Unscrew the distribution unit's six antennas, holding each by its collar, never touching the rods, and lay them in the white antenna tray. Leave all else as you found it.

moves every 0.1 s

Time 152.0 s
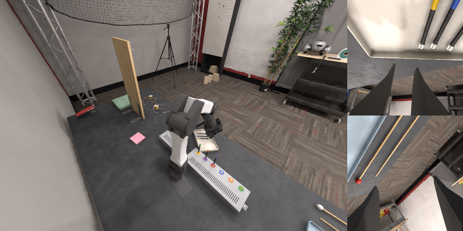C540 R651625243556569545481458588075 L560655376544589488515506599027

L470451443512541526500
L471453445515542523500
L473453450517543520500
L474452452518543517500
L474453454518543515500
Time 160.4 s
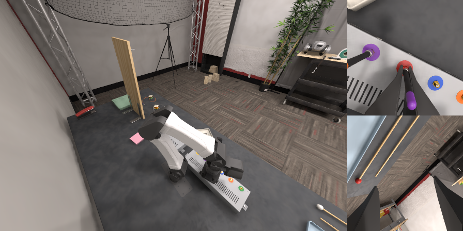C540 R651625243556569545481458588075 L552653335510594532585508448008

L491492502506442495500
L485493500506425496500
L483494497506417496500
L483494494506414497500
L483494491506414497500
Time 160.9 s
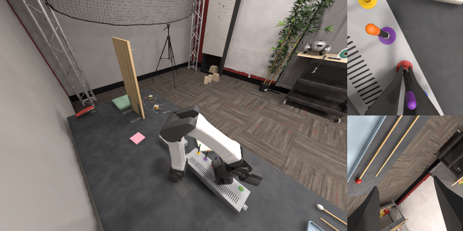C540 R651625243556569545481458588075 L552651335489592538599506516008

L484494489506414499500
L487495487506414499500
L489496485506414500500
L492497484507414500500
L495497483507414501500
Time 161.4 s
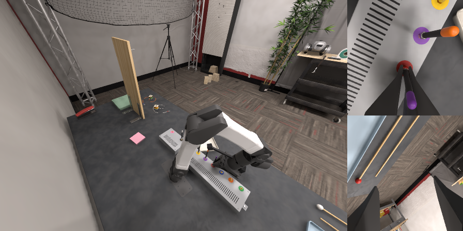C540 R651625243556569545481458588075 L551650334464591519546500589008

L499499483507414500500
L502500483506414498500
L506501483506413497500
L509502484505415497500
L509502487505426496500
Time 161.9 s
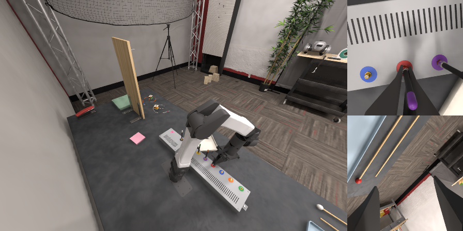C540 R651625243556569545481458588075 L550651332462592488455493589008

L508502490504441496500
L505501493503462497500
L503500496501480498516
L502500497500492498500
hold
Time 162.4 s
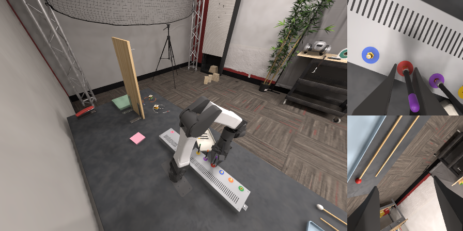C540 R651625243556569545481458588075 L550651331471593476420490559024

hold
L500499498499501498500
L496496501498518501500
L492492505496538504500
L492491509494558505500
L495491513494573506500
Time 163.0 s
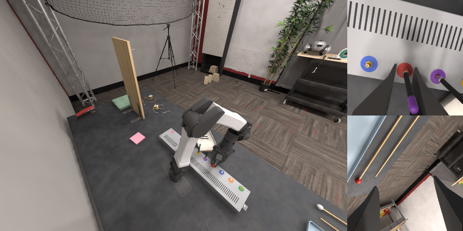C540 R651625243556569545481458588075 L550650331465592483440491579024

L498493516494581503500
L500494517495583502500
L505495518496584501500
L510496517496585501500
L513497516496585501500
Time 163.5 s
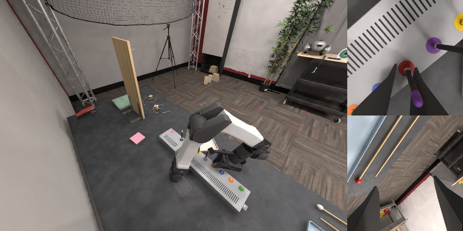C540 R651625243556569545481458588075 L551649333462591513527497596024

L514498513497585502500
L515499512497585502500
L517501509498586503500
L516503507498586504500
L517504505498587505500
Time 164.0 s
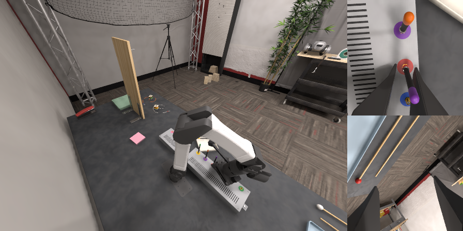C540 R651625243556569545481458588075 L552650335483592535594504535024

L516505502498588506500
L515506499497586506500
L511507497496574505500
L506508496495558504500
L502506498497536503500
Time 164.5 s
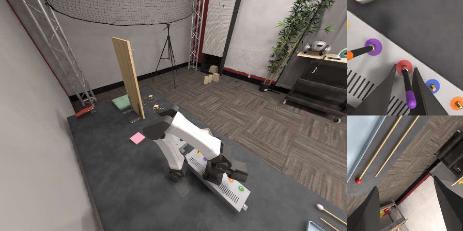C540 R651625243556569545481458588075 L552652335507594533592507461024

L499505499498518502476
L498504500499507502500
hold
hold
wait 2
L498497502502483497500
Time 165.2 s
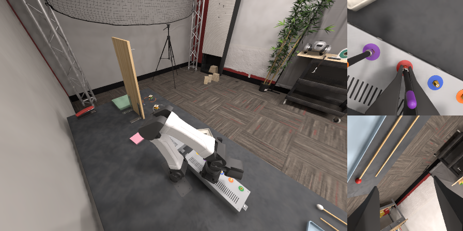C540 R651625243556569545481458588075 L552652335510594532585508448008

L496491504505463494500
L491491502506441495500
L485493500506424496500
L483494497506416496500
L483494494506414496500
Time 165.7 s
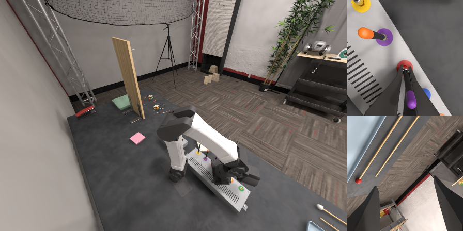C540 R651625243556569545481458588075 L552651335492592538600506506008

L483494491506414498500
L484494489506414499500
L486495487506414500500
L489496485507414500500
L491497483507414501500
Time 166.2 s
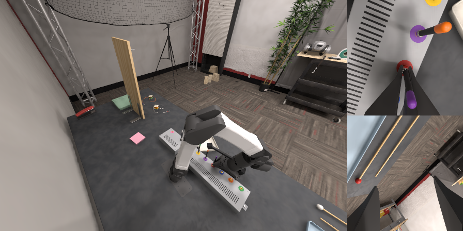C540 R651625243556569545481458588075 L551650334465591522554500584008

L494497482507414501500
L498499482506414500500
L501500482506413498500
L505501483506413497500
L508503484505414497500
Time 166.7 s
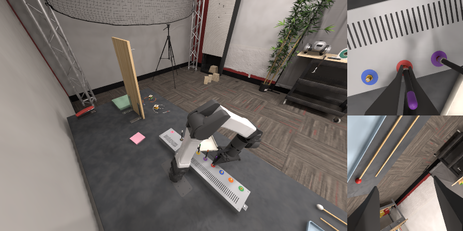C540 R651625243556569545481458588075 L550650333461592494473494596008

L508503487504425497500
L507503490504441496500
L505502493502462497500
L502501496501481498516
L502500497500492498500
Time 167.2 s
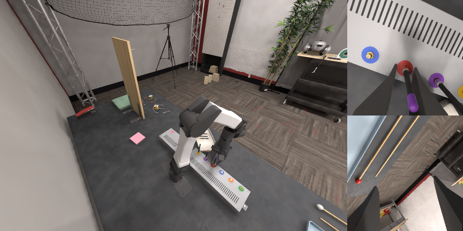C540 R651625243556569545481458588075 L550651331472593476420491559024

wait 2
L500499498499502498500
L496496501498518501500
L492493505496538504500
L492491510495558506500
L495491514494573506500
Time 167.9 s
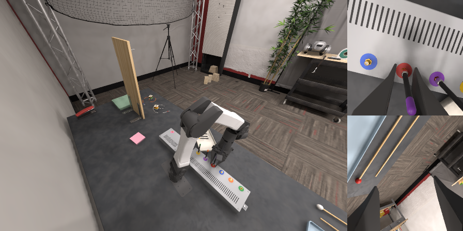C540 R651625243556569545481458588075 L550650331467592481433491574024

L499493516494581504500
L501494517495583502500
L505495517495585501500
L511497516496585501500
L513498515496585501500
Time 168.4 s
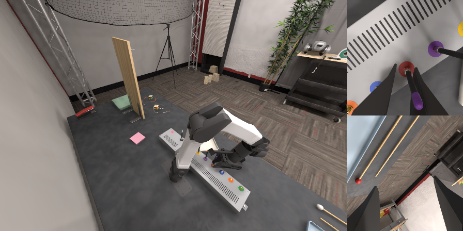C540 R651625243556569545481458588075 L550649333461591510517497598024

L513499514497585502500
L514500512497586502500
L515501510498586503500
L516502508498587504500
L517503505498587505500
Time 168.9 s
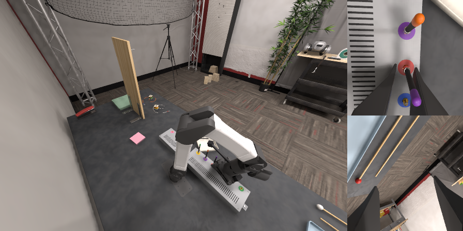C540 R651625243556569545481458588075 L551651335480592534590503544024

L517505502498588506500
L515507498497586506500
L511508496496574505500
L506508496495558504500
L503505497497536503500
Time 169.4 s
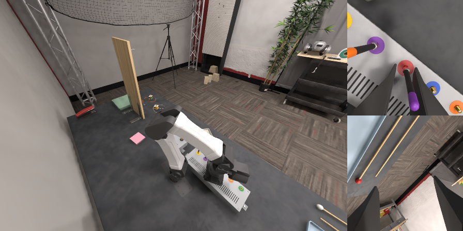C540 R651625243556569545481458588075 L552653335507594533591507460024

L500504499498518502476
L499504499499507502500
hold
hold
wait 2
L498497502502482497500
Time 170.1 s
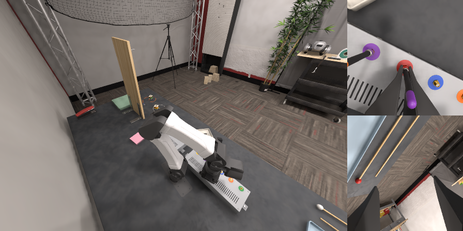C540 R651625243556569545481458588075 L552653335510594532585509448008

L496491504505463494500
L491491502506441494500
L485493500506424496500
L483494498506416496500
L483494495506414497500
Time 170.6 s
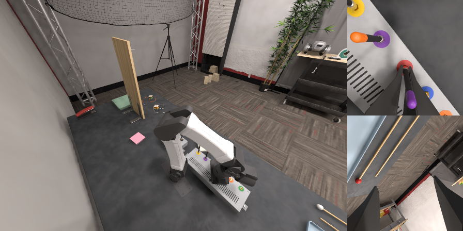C540 R651625243556569545481458588075 L552651335498592538599508488008

L483494492506413497500
L484494489507414499500
L486495487507414499500
L488496485507414500500
L491496484507413501500
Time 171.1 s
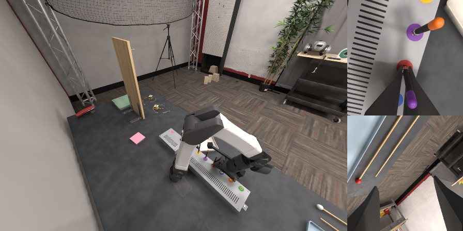C540 R651625243556569545481458588075 L551650334467591525562501579008

L494497483507414501500
L498499483506413500500
L502500483506413498500
L505502483506413497500
L508502484505415497500
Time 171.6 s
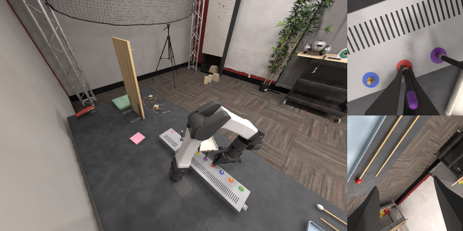C540 R651625243556569545481458588075 L550650333461592494472494596008

L508503486505426497500
L507503489504441496500
L505502493502462497500
L503501495501480498516
L502500496499491498500
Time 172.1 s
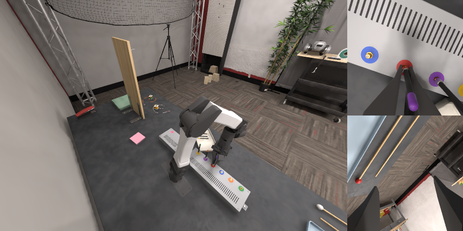C540 R651625243556569545481458588075 L550651331471593477421490560021

hold
L501500497499498498500
L500499498499502499500
L496496501498518502500
L492493505496538505500
L492491510495559506500
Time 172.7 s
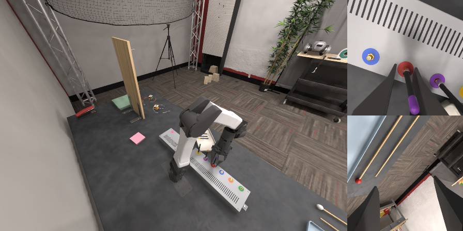C540 R651625243556569545481458588075 L550651331470593478424491565024

L495491514494574506500
L497493517494581503500
L500494518495584502500
L504495518495585501500
L510497517496585501500
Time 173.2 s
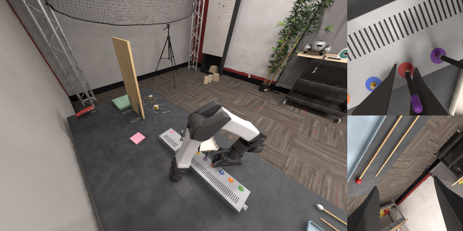C540 R651625243556569545481458588075 L550650333460592504499495600024

L512498515496585502500
L513499513497585502500
L514500512497586502500
L517501509497586503500
L517502507498586504500
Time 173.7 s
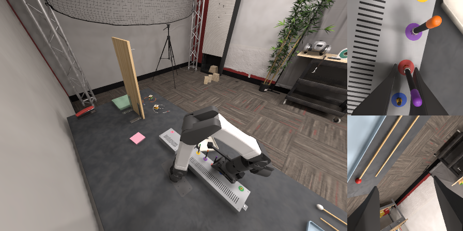C540 R651625243556569545481458588075 L551650334475592531580502560024

L518503504498587505500
L516505501498588506500
L514506498497587507500
L509507497495575505500
L505507497495558504500
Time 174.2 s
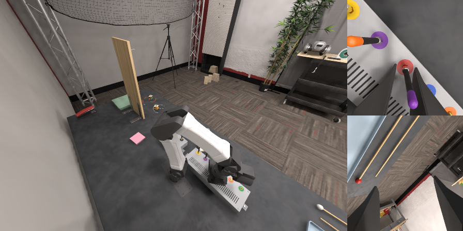C540 R651625243556569545481458588075 L552652335503594535596507472024

L501505498497537503500
L499504499498518502476
L498505500499507502500
hold
hold
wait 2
